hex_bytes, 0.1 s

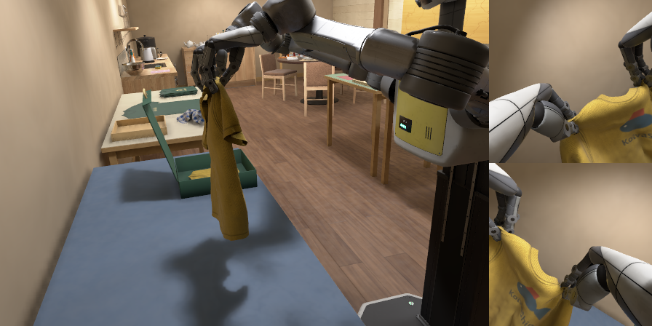R -115 168 1020, -22 94 -26, -91 -30 -29, 0, tips 17 39 133, 26 52 135, 6 53 136, -11 51 132. L -74 140 845, -34 94 -3, 94 34 8, 0, tips 17 -43 135, 27 -55 136, 8 -52 136, -11 -51 132. Base. Camera 649, -2 36 93, 100 7 0

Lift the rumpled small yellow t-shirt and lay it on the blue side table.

80C7F0828820899836FFF8008008008008008008008008008008008008267EE7C7800800800FFF800800800800800800800800800800800800800800800
